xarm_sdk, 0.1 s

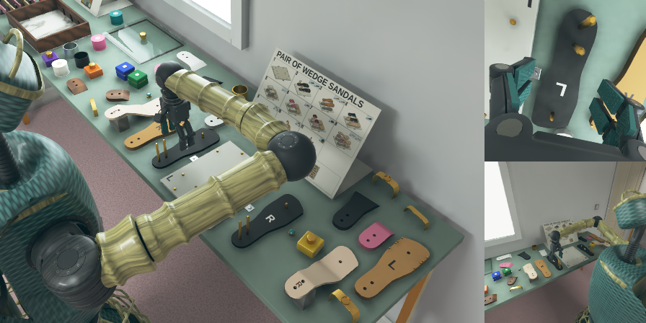R 562 147 69, 0 0 -100, 0 100 0, 88. Base. Camera -60 -898 1138, 46 54 -70, 76 -65 0
arm.set_servo_cartesian([562.1, 146.9, 69.4, 179.9, 0.1, -180.0])
arm.set_gripper_position(667)
base.move(0.0, 0.0, 0.0)

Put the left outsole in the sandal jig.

arm.set_servo_cartesian([562.2, 146.7, 40.2, 179.8, 0.2, -180.0])
base.move(0.1, 0.0, 0.0)
